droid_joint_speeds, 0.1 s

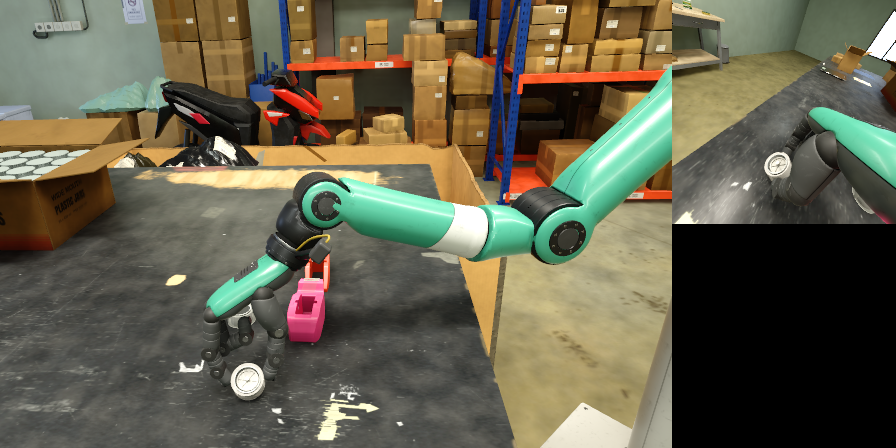R joints 30 41 68 9 -71 9, 800 -335 36, 14 20 -97, 83 -56 0, 25, tips 21 26 153, 23 87 155, 9 56 79. Camera 1040 174 508, -58 -70 -42, -76 65 -4

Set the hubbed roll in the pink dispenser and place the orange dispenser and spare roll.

[-0.30, 0.10, -0.03, -0.90, -0.17, 0.02, 0.92, 0.000, 0.000, 0.000, 0.000, 0.000, 0.000, 0.000, 0.000, 0.000]
